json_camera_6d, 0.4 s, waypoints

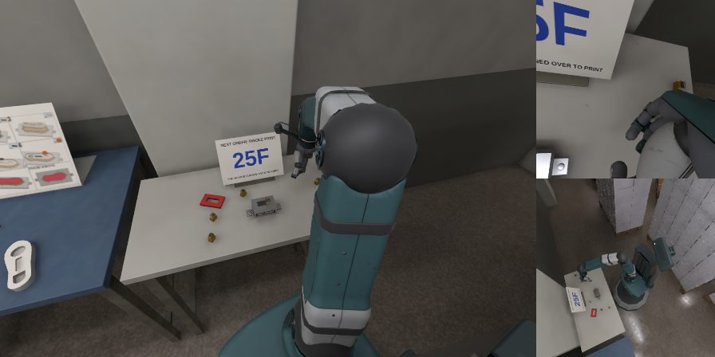R 91 -1 730, -24 94 25, 32 -16 93, 18, tips 17 24 106, 17 70 108, 6 44 75. Base. Head -27 44. Camera 1423, 0 -72 -70
{"arm": {"position": [0.091, -0.001, 0.730], "rotation": [-0.915, -0.303, 0.265, 0.324, -0.163, 0.932], "gripper": 0.018, "thumb": [0.017, 0.024, 0.106], "index": [0.017, 0.070, 0.108], "middle": [0.006, 0.044, 0.075]}, "base": [0.000, 0.000, 0.000], "head": [-0.471, 0.768]}

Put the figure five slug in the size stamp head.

{"arm": {"position": [0.178, -0.026, 0.793], "rotation": [-0.502, -0.602, 0.621, 0.692, 0.151, 0.706], "gripper": 0.018, "thumb": [0.017, 0.024, 0.106], "index": [0.017, 0.070, 0.108], "middle": [0.006, 0.044, 0.075]}, "base": [0.000, 0.000, 0.000], "head": [-0.471, 0.768]}
